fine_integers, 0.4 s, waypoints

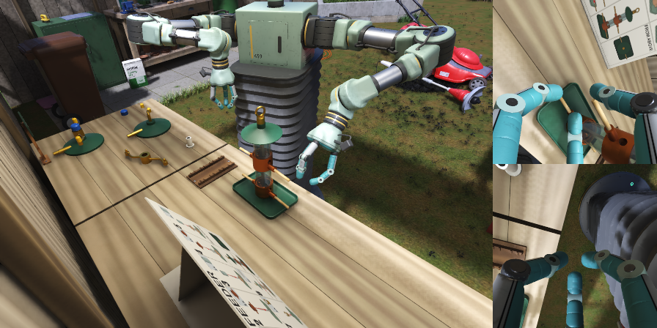R 298 -97 160, 0 0 -100, -84 54 0, 18, tips 0 -17 147, 15 9 147, -14 8 146. L 569 324 146, 64 -24 -73, 70 -22 68, 35, tips 0 28 147, 21 -12 147, -21 -12 147. Base. Camera 1158 499 663, -68 -41 -61, -47 88 -7
29815,-9679,16022,-14997,27597,10,1825,0,-1737,14688,1479,881,14664,-1449,849,14631,56915,32377,14619,19929,14391,5339,3534,0,2790,14679,2122,-1227,14671,-2133,-1223,14658,0,0,0

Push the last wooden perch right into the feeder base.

29855,-9672,16014,-14995,27595,23,1840,0,-1745,14694,1426,859,14688,-1376,829,14621,54240,35382,15193,21666,16709,3717,6644,0,4180,14682,3563,-2065,14667,-3573,-2072,14672,2,17,6
